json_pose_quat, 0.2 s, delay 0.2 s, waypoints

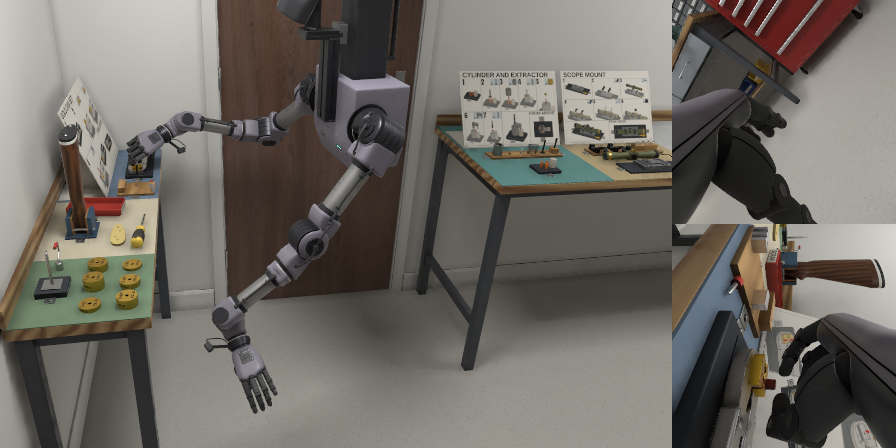R 629 -484 830, 79 -22 -57, 41 88 22, 8, tips 16 30 108, 22 63 110, 5 43 74, -11 40 66, -27 38 59. L 449 371 451, -22 27 -94, -7 -96 -26, 96, tips 15 12 123, 26 -105 124, 5 -106 125, -16 -106 122, -40 -102 103. Base. Camera 801 1540 1655, -39 -79 -47, -91 41 6
{"right": {"position": [0.629, -0.484, 0.830], "rotation": [0.463, 0.241, 0.853, -0.001], "gripper": 0.008, "thumb": [0.016, 0.030, 0.108], "index": [0.022, 0.063, 0.110], "middle": [0.005, 0.043, 0.074], "ring": [-0.011, 0.040, 0.066], "little": [-0.027, 0.038, 0.059]}, "left": {"position": [0.449, 0.371, 0.451], "rotation": [0.134, -0.984, 0.021, 0.115], "gripper": 0.096, "thumb": [0.015, 0.012, 0.123], "index": [0.026, -0.105, 0.124], "middle": [0.005, -0.106, 0.125], "ring": [-0.016, -0.106, 0.122], "little": [-0.040, -0.102, 0.103]}, "base": [0.000, 0.000, 0.000]}

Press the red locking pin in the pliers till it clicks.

{"right": {"position": [0.629, -0.484, 0.822], "rotation": [0.463, 0.243, 0.853, 0.000], "thumb": [0.016, 0.029, 0.108], "ring": [-0.012, 0.041, 0.064]}, "left": {"position": [0.448, 0.371, 0.451]}}
